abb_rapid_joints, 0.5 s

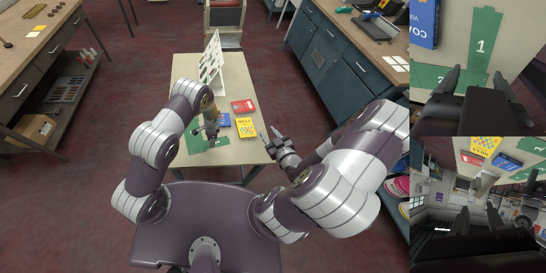R joints 39 7 56 126 -56 -78 -33, 397 -232 1052, 91 30 -29, -40 82 -41, 40. L joints -23 47 24 85 -1 24 -45, 446 23 861, 0 1 -100, -94 -34 0, 78. Torso joints 767. Base. Camera 10 5 1627, 51 5 -86, 10 -99 0
T_ROB_R: MoveAbsJ [39.4,6.7,55.7,125.6,-56.0,-77.7,-32.6], vmax, fine, tool0;
T_ROB_R: g_MoveTo 40.1;
T_ROB_L: MoveAbsJ [-23.5,46.7,24.4,84.9,-1.2,24.4,-45.3], vmax, fine, tool0;
T_ROB_L: g_MoveTo 78.0;
Set_torso [766.7];
Set_base [0.0,0.0,0.0];

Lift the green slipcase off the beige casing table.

T_ROB_R: MoveAbsJ [54.3,24.8,61.2,98.0,-96.3,-89.0,-52.7], vmax, fine, tool0;
T_ROB_L: MoveAbsJ [-23.4,51.1,25.5,82.2,-0.6,20.8,-46.0], vmax, fine, tool0;
